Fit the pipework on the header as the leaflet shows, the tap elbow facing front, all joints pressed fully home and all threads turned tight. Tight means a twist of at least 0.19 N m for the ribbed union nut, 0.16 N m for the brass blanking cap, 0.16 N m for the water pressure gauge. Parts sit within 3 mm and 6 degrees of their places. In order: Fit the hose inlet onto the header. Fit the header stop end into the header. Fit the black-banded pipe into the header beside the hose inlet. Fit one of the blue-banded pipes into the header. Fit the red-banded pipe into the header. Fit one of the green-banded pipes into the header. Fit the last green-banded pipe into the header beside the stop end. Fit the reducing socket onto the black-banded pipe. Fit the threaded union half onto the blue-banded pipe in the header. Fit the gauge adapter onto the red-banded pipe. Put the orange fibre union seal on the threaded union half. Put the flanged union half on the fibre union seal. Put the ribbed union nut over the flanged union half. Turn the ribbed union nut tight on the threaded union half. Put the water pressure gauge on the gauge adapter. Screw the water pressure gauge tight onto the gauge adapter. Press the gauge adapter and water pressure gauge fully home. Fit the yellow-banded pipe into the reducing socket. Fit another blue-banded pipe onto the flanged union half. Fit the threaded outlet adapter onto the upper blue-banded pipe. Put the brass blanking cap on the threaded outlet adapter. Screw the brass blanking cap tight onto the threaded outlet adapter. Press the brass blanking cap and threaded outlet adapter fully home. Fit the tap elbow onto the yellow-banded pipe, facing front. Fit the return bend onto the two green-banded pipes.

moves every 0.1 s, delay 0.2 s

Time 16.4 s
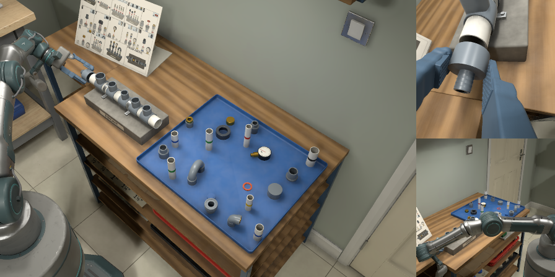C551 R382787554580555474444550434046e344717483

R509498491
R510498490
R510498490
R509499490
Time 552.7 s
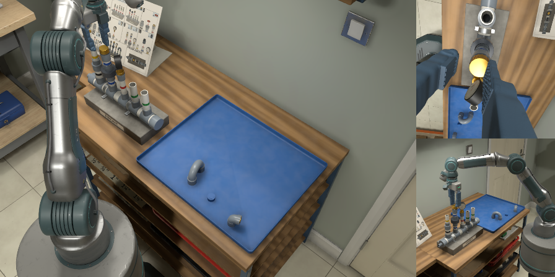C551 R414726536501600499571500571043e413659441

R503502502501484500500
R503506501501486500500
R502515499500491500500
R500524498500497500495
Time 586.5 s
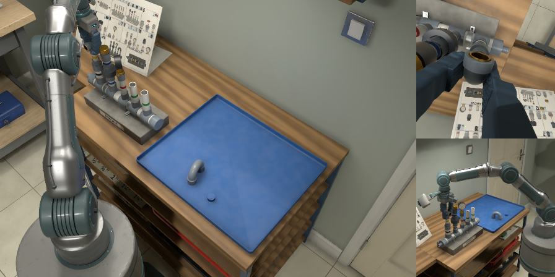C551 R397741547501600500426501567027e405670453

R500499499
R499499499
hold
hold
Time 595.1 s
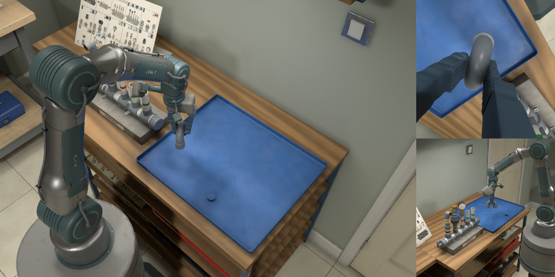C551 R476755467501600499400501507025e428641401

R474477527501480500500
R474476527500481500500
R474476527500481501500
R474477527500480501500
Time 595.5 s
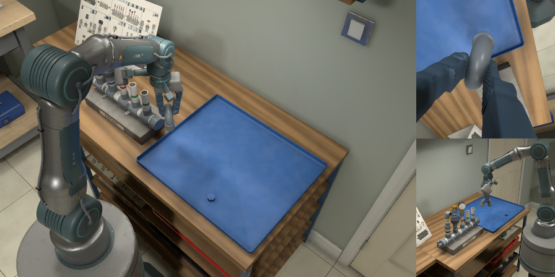C551 R466746478501600499402501480025e425641403

R474477527500480501500
R474476527500481500500
R474476527501481501500
R475477526501480501500
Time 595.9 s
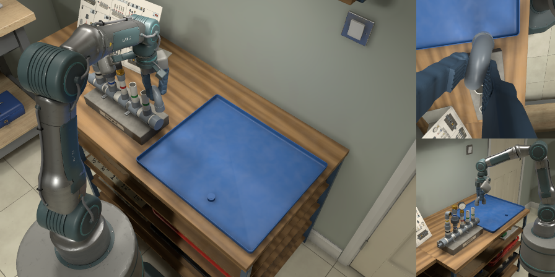C551 R456738488501600499410500457025e423641405

R475480526500480501500
R477496524500482500500
R480513521500486500500
R488523512501491500500
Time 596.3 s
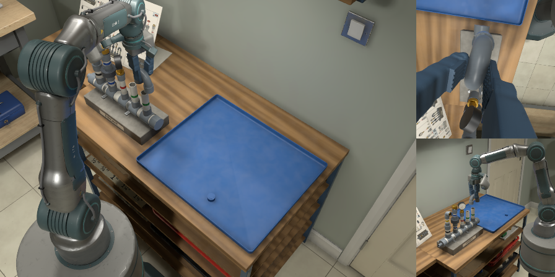C551 R445729500500600499427499432025e421643412

R495520504
R500511498
hold
hold
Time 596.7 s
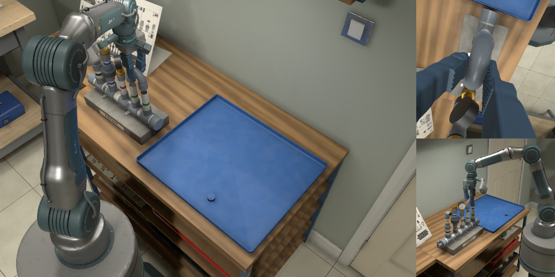C551 R441737505501600499435500424025e421645416

R500499499
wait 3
R500498497
hold
hold
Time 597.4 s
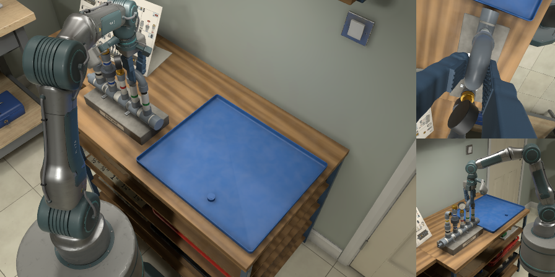C551 R441738505501600499435500424025e421645416

hold
R501503499
R501508499
R501512498
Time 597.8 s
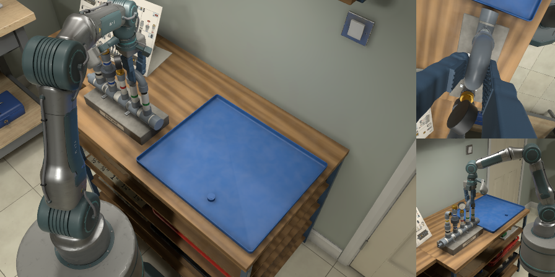C551 R441738505501600499435500424025e421645416

R500512498
R500513498
R500514499
R500514499
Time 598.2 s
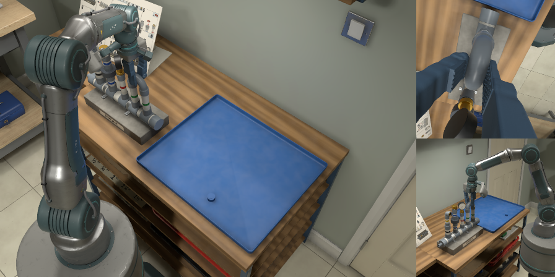C551 R441744504501600499435500424025e421645418

R500512498
R500508497
hold
hold
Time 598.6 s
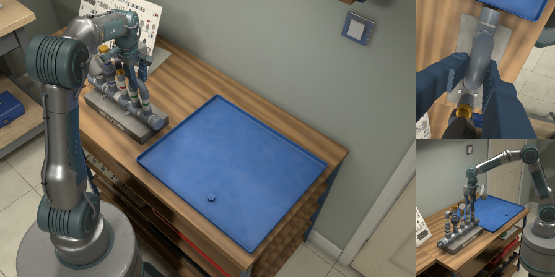C551 R441746505501600500435501424025e421646419

R500504498
R500500498499500501513
R499499498
R499499497
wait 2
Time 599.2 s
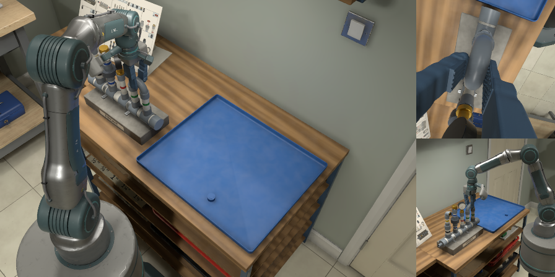C551 R441747505500600499435499424037e422646419

hold
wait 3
R499491498
R499481496
R496468488
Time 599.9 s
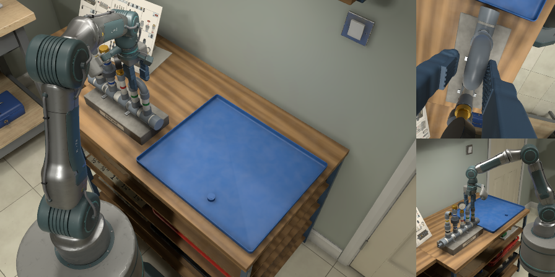C551 R441746504500600499435499424038e421646419

R494460478
R491460465
R490464457
R489468454
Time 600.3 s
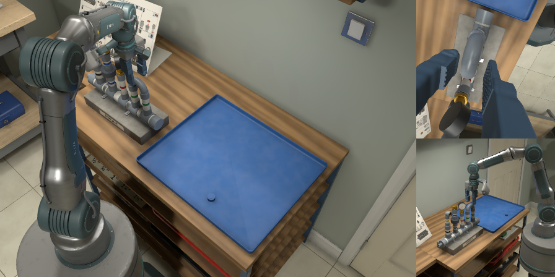C551 R439734499500600499435500424038e419641407

R489470456
R491478465
R494486475
R497494488
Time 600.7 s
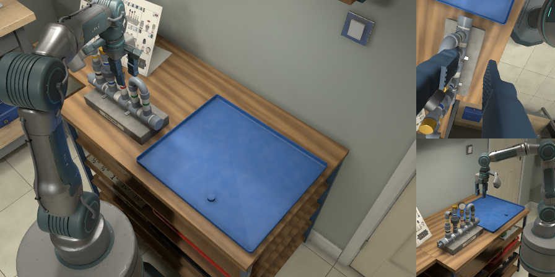C551 R435722481500600500435500424038e415638389

hold
hold
R500499499
hold
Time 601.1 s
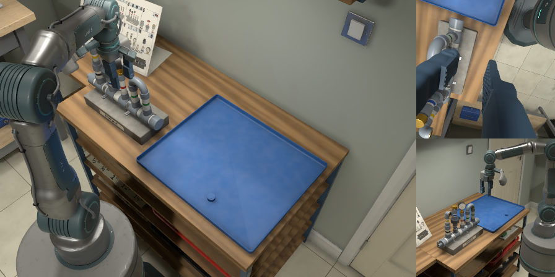C551 R434720477500600499435500424038e414637387

hold
hold
hold
hold
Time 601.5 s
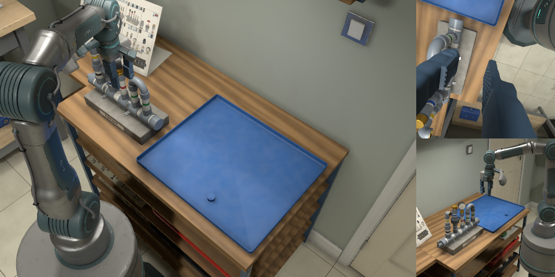C551 R434720477500600499435499424038e414637387

hold
hold
hold
hold
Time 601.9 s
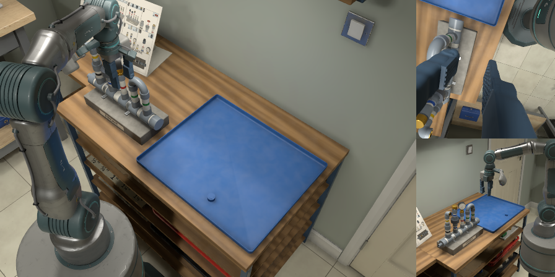C551 R434720477500600499435499424038e414637387

done
